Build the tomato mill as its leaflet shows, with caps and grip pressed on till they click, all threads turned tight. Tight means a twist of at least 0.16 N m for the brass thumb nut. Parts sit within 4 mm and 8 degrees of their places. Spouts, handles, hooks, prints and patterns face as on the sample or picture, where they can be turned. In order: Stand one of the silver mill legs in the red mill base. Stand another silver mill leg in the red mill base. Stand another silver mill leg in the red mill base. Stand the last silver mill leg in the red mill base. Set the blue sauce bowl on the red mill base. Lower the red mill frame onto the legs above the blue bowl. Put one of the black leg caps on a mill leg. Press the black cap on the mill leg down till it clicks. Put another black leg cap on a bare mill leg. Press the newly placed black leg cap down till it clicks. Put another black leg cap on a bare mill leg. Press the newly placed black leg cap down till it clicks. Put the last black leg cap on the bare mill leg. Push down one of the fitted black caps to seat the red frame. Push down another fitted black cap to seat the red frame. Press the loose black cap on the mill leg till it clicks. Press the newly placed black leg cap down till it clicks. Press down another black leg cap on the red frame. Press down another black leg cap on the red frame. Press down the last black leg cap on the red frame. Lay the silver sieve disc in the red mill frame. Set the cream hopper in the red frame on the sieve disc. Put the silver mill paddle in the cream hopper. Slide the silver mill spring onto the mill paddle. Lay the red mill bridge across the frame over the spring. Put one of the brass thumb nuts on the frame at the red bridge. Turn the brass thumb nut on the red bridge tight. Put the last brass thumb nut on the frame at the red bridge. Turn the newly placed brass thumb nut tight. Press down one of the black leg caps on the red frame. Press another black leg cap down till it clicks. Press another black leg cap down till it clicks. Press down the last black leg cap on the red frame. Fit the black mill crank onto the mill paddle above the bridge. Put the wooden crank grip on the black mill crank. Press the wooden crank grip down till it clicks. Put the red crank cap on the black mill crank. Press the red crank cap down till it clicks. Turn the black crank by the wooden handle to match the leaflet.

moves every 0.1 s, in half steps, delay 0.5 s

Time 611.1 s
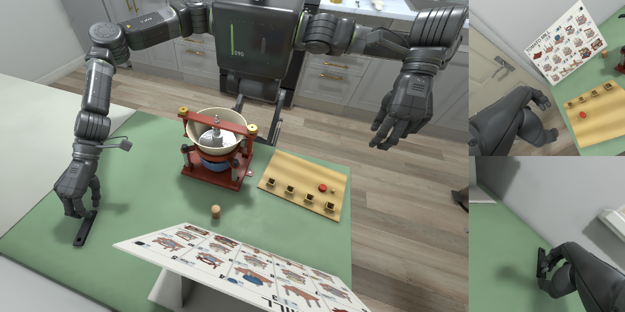C550 R405635315494597475481474405019t515530624i524564625m506564625r490540566l479539560e402572424 L585583339500600500533500595045t515483625i524423626m506423625r490460566l479461560e648564410

R474496559508500498500
R477496554
R480498544505498499500
R484498535505498499500
R489498526
